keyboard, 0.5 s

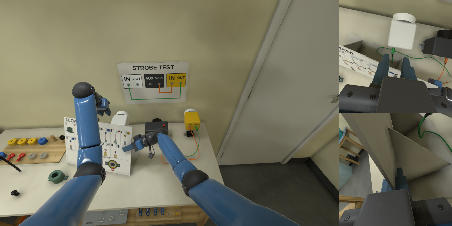R -248 693 468, -90 43 -8, 16 50 85, 7. L -343 517 574, -3 90 44, 100 1 6, 27. Base. Camera 841, 0 67 74, 100 0 0

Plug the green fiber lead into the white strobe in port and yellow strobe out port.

R> z27
